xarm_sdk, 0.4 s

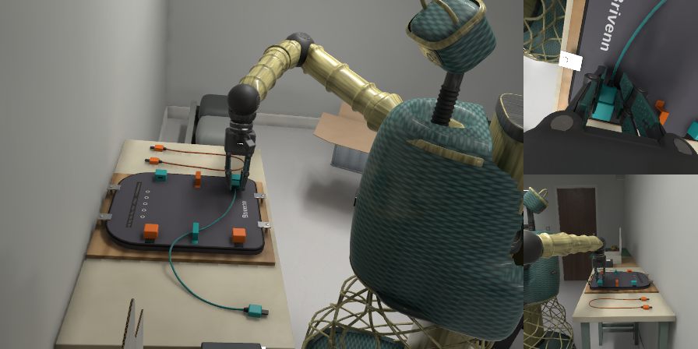R 532 48 66, -7 18 -98, 93 37 0, 25. Camera 195 1228 781, 19 -85 -49, -95 -28 12
arm.set_servo_cartesian([532.4, 47.6, 66.1, 179.8, -10.9, 111.5])
arm.set_gripper_position(190)

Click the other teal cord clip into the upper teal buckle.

arm.set_servo_cartesian([526.5, 61.6, 94.8, 179.7, -11.0, 113.7])
arm.set_gripper_position(383)
